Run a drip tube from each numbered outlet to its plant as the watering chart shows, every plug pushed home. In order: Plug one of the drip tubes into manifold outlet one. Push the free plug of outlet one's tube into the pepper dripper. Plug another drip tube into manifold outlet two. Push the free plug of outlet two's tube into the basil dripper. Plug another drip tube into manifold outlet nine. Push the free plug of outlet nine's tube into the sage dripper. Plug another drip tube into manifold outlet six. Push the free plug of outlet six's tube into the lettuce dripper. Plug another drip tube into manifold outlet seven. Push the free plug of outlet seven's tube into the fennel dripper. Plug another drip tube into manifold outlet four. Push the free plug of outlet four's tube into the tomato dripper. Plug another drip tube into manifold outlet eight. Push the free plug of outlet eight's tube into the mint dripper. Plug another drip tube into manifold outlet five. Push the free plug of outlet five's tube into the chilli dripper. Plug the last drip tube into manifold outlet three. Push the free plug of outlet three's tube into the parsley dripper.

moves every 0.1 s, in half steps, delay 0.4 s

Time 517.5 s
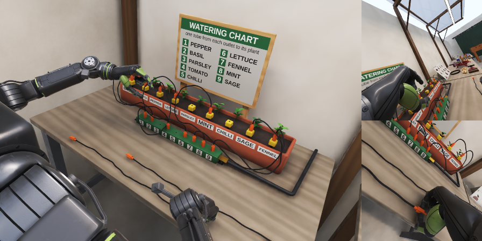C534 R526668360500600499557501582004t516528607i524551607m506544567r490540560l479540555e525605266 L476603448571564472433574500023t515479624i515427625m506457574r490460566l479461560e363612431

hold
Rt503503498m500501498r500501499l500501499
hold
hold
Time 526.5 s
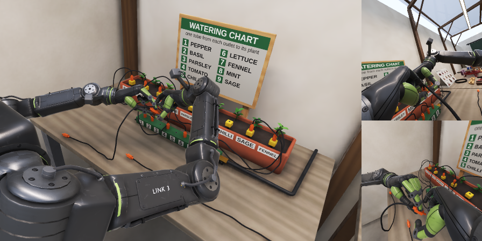C534 R487617430436575485480503598030t516515609i516575607m506544569r490541561l478540555e518605343 L484612430580552470441579481000t515464624i516442625m506455563r490458556l478459551e362622424

Rr500500502l501500502
R501500497
R511506500
R522508500
R534500500 L499498498
R549492494499502498500
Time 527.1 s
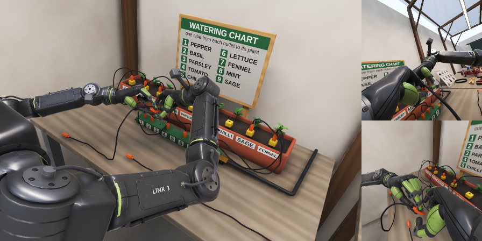C534 R487617430436575485480502598026t516518607i516575607m506544574r490541566l478539559e518605343 L484612430580552470441579481000t515464624i516442625m506455563r490458556l478459551e362622424

R562490478500506494500 L499498498499498503500
R571492457499510492500e534488461 L503500501498498505500
R577500438498512488500e541494439 L510504509495494510500
R575506428497512486500 L517510517494490517500e504442539
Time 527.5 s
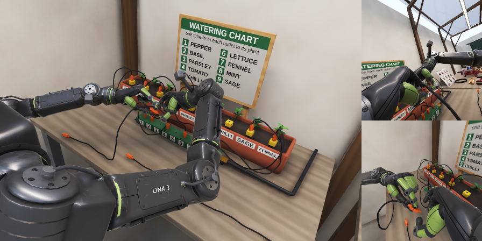C534 R493618430436575485480503598026t516518607i516575607m506544574r490541566l479539559e518603343 L484612430580552470441579481000t515464624i516442625m506455563r490458556l478459551e361623424

R569506430498512488500 L519514522491488521500e509418550
R562506439498512490500 L518516525490488523500
R553506449498510490500 L517514528490488523500e522396545
R538504459497506493500 L515512526492488523500
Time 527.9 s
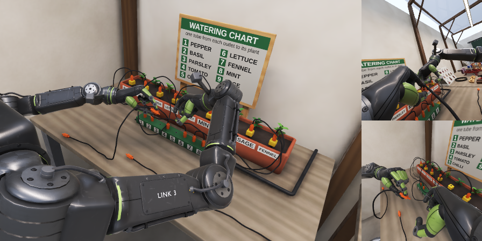C534 R509618420441580489488505599026t516518607i516575607m506544574r490541566l479539559e526602330 L486613432578556471438574476000t515464624i516442625m506455563r490458556l478459551e361615429

R528502468498504494500 L513512523493488520500
R524502473500504496500 L515512522491488521500
R517500483501504497500 L521514531489486526500
R507498491499502498500 L528514534488484530500
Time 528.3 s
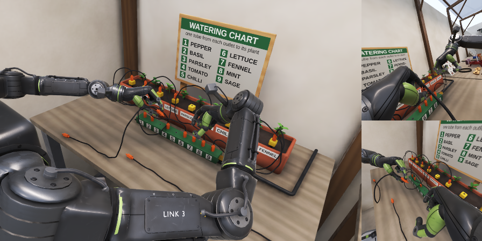C534 R523620408446584492497507600026t516518607i516575607m506544574r490541566l479539559e531602319 L490617438570566473429561465000t515464624i516442625m506455563r490458556l478459551e365596438

R502498495 L530516538486484531500
L530514538486482531500
R497498499 L530514538489482532500
L530514538489484532500
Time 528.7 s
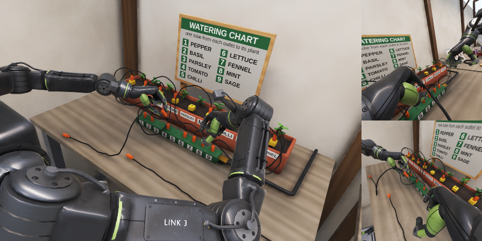C534 R527620403448585494500507600026t516518607i516575607m506544574r490541566l479539559e532602315 L494621444560576474423545454000t515464624i516442625m506455563r490458556l478459551e373596438

L528516538488484530500
L527520537489484528500
L520530529492486523500
L514542518494490517500
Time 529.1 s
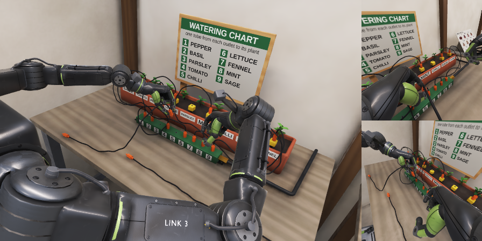C534 R528620403448585493500508600026t516518607i516575607m506544574r490541566l479539559e532602315 L501625453543586472422520441000t515464624i516442625m506455563r490458556l478459551e388591438

L506556510
L501562504499498503500e523524482
L499558503e518522485
L501546502502500499500
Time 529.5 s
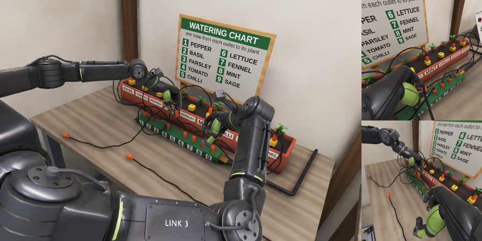C534 R528621403448585493500508600026t516518607i516575607m506544574r490541566l479539559e532602315 L506632460529590468427500432000t515464624i516442625m506455563r490458556l478459551e403588433

L500530500
L500512500
hold
hold
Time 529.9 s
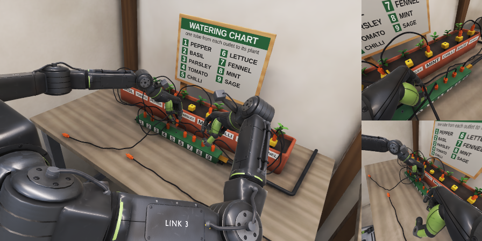C534 R528620403448585493500508600026t516518607i516575607m506544574r490541566l479539559e532602315 L507645461527591467428497431000t515464624i516442625m506455563r490458556l478459551e407593430

hold
hold
hold
hold
